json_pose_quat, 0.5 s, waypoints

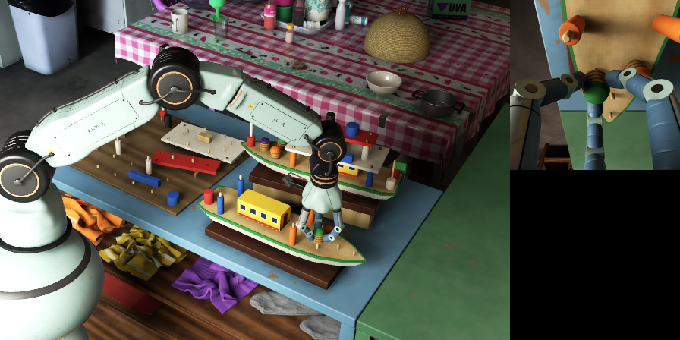R 365 -512 117, 0 0 -100, 87 -50 0, 24, tips 0 -19 146, 18 10 147, -17 10 146. Base. Camera -726 -1010 1124, 70 43 -57, 54 -84 3
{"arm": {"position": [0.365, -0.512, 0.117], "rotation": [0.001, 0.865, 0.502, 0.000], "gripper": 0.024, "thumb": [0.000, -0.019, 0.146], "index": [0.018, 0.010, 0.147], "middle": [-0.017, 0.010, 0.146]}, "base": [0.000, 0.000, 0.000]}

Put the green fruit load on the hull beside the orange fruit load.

{"arm": {"position": [0.365, -0.512, 0.111], "gripper": 0.009, "thumb": [0.000, -0.010, 0.143], "index": [0.006, 0.004, 0.141], "middle": [-0.006, 0.005, 0.141]}}
